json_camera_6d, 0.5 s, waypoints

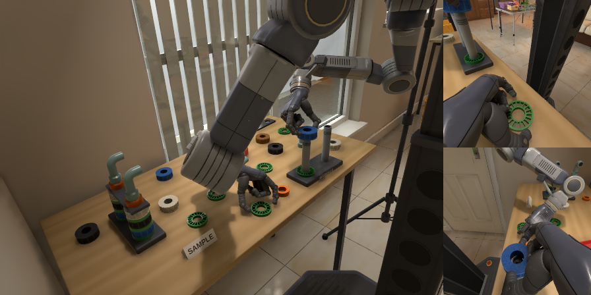R 255 -45 839, 41 91 -10, -85 35 -40, 32, tips 15 15 112, 16 78 113, 6 45 62, -10 43 55, -22 42 50. L 112 162 788, 28 95 -14, -93 24 -27, 43, tips 15 -7 119, 15 -86 120, 6 -43 74, -10 -41 66, -22 -39 60. Base. Camera 534, -9 -88 -46
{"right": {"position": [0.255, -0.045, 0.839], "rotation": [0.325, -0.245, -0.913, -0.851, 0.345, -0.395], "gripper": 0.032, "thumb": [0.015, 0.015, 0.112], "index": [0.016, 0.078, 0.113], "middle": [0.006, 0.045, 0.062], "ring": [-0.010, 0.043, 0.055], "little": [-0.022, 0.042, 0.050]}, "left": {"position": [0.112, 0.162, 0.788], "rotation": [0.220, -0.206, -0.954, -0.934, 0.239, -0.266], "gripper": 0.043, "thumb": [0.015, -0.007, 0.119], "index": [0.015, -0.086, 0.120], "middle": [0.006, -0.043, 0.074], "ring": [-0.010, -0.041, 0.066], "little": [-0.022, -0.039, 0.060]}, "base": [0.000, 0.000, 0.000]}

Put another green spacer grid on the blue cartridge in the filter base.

{"right": {"position": [0.256, -0.038, 0.842], "rotation": [0.325, -0.245, -0.913, -0.851, 0.345, -0.395], "gripper": 0.017, "thumb": [0.016, 0.022, 0.111], "index": [0.017, 0.071, 0.110], "middle": [0.006, 0.045, 0.062], "ring": [-0.010, 0.044, 0.055], "little": [-0.021, 0.041, 0.051]}, "left": {"position": [0.112, 0.174, 0.794], "rotation": [0.219, -0.205, -0.954, -0.934, 0.240, -0.266], "gripper": 0.032, "thumb": [0.015, -0.015, 0.108], "index": [0.016, -0.078, 0.108], "middle": [0.006, -0.044, 0.073], "ring": [-0.010, -0.041, 0.066], "little": [-0.021, -0.039, 0.060]}, "base": [0.000, 0.000, 0.000]}
